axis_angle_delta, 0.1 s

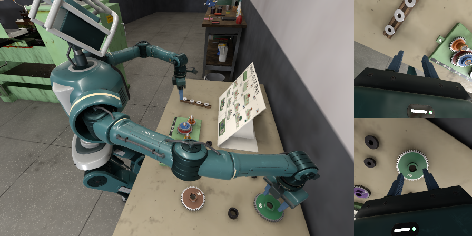R 522 -580 65, 0 0 -100, 7 -100 0, 51. L 456 88 111, 0 0 -100, -30 -96 0, 50. Base. Camera 127 -709 687, 26 70 -66, 93 -38 -3

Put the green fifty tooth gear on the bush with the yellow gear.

right position: 0.1 0.1 -2.8; rotation: 0.06 0.17 -0.98 0.8
left position: 0.0 0.0 0.0; rotation: 0.96 0.29 0.02 0.1
base: 0.0 0.0 0.0
